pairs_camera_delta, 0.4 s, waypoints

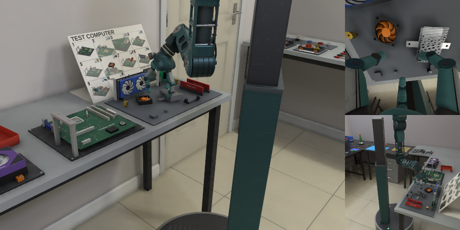R -44 -105 1403, -6 90 44, 99 0 14, 84, tips 0 -52 152, 43 25 152, -43 25 153. Base. Camera 579, 2 -90 -43

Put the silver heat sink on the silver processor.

position x=+34 y=-19 z=+52 rotation rx=+0.5 ry=+2.7 rz=-0.4 grip=-8 thumb thumb_x=+0 thumb_y=+4 thumb_z=+0 index index_x=-1 index_y=-1 index_z=+0 middle middle_x=+1 middle_y=-1 middle_z=+0
